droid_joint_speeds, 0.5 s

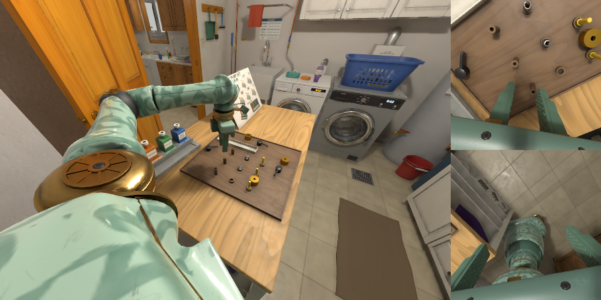R joints 128 32 -99 106 151 -110 108, 432 -115 260, 0 0 -100, 0 -100 0, 110. L joints 88 87 -76 113 130 -116 45, 390 454 133, -1 1 -100, -34 -94 -1, 31. Torso joints 303. Base. Head 55 39. Camera 129 70 489, 45 63 -63, 82 -57 0

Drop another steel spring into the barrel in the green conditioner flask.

[0.00, 0.00, 0.00, 0.00, 0.00, 0.00, 0.00, 0.00, -0.07, -0.40, -0.25, -0.21, -0.37, 0.37, 0.01, 0.72, 0.001, 0.000, 0.000, 0.000, 0.00, 0.00]
